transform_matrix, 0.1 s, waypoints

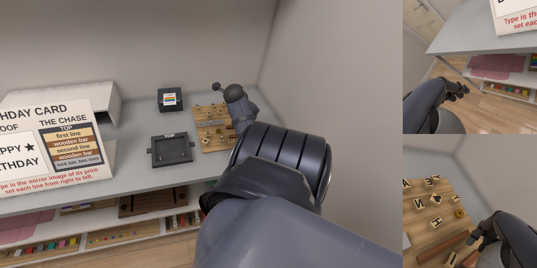R 230 -666 80, 0 0 -100, -31 -95 -1, 19, tips 15 22 124, 16 69 125, 6 44 74, -10 40 66, -21 39 59. L 611 227 99, 0 0 -100, -100 0 0, 96, tips 15 12 123, 21 -106 124, 4 -106 125, -13 -107 122, -28 -104 102. Base. Head -60 48. Camera 90 -68 653, 33 -58 -75, -87 -50 0
right matrix: 0.950 -0.312 0.004 0.230 -0.312 -0.950 0.004 -0.666 0.003 -0.005 -1.000 0.080; gripper: 0.019; thumb: 0.015 0.022 0.124; index: 0.016 0.069 0.125; middle: 0.006 0.044 0.074; ring: -0.010 0.040 0.066; little: -0.021 0.039 0.059
left matrix: 0.001 -1.000 -0.001 0.611 -1.000 -0.001 0.001 0.227 -0.001 0.001 -1.000 0.099; gripper: 0.096; thumb: 0.015 0.012 0.123; index: 0.021 -0.106 0.124; middle: 0.004 -0.106 0.125; ring: -0.013 -0.107 0.122; little: -0.028 -0.104 0.102
base: 0.000 0.000 0.000
head: -1.053 0.842

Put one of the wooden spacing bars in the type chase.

right matrix: 0.932 -0.362 0.003 0.231 -0.362 -0.932 0.002 -0.666 0.002 -0.003 -1.000 0.071; gripper: 0.003; thumb: 0.016 0.032 0.122; index: 0.016 0.059 0.122; middle: 0.006 0.044 0.073; little: -0.022 0.038 0.059
left matrix: 0.001 -1.000 0.000 0.611 -1.000 -0.001 0.000 0.228 0.000 0.000 -1.000 0.099
head: -1.036 0.843
